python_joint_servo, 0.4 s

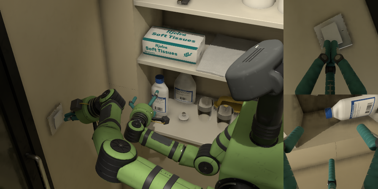R joints 24 -9 1 81 93 85 139, 527 -381 226, 15 -97 -18, -44 10 -89, 102. L joints 102 0 -108 70 -128 62 -93, 689 -58 361, 82 -2 -58, 1 100 -3, 2. Torso joints 887. Camera 26 732 1276, 33 -69 -64, -92 -40 -5
right.servo_j([0.416, -0.158, 0.016, 1.416, 1.632, 1.481, 2.421])
right.gripper.move(0.102)
left.servo_j([1.789, 0.003, -1.881, 1.225, -2.238, 1.089, -1.622])
left.gripper.move(0.002)
torso.move(0.887)

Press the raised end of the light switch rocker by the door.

right.servo_j([0.417, -0.157, 0.017, 1.413, 1.632, 1.481, 2.423])
left.servo_j([1.737, -0.048, -1.887, 1.042, -2.222, 1.000, -1.717])
left.gripper.move(0.000)
